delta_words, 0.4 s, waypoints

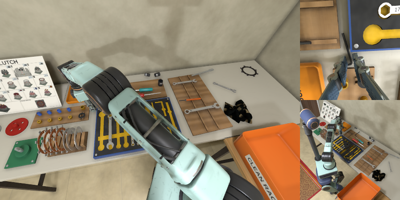R -341 648 437, 1 100 0, 39 -1 -92, 17. Base. Camera 680, 0 80 61, 100 0 0

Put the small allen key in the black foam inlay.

R down 11 tipaway 0 close 17 B500500500
